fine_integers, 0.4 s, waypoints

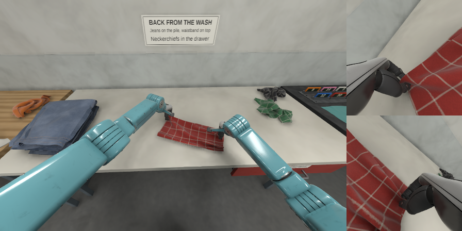R 558 -249 840, 0 0 -100, 94 -34 0, 0, tips 12 44 122, 17 55 125, 4 53 124. L 697 33 841, 0 0 -100, -94 34 0, 0, tips 16 -47 122, 23 -53 126, 3 -45 123. Base. Head 0 42. Camera 156 0 1359, 74 0 -67, 0 -100 0
55762,-24865,83996,-25641,-18073,16,0,1187,4409,12202,1730,5454,12486,377,5317,12433,69717,3340,84113,-18068,25657,-15,0,1590,-4676,12209,2290,-5319,12588,348,-4537,12294,0,0,0,-1,7356

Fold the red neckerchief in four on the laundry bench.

54954,-24541,85688,-25644,-18070,20,0,1791,6710,11090,1982,3688,11650,454,4652,12042,68425,3903,85602,-18071,25658,-14,10,1874,-6887,11040,1949,-3289,11555,453,-4105,12037,8,-10,0,-1,7384
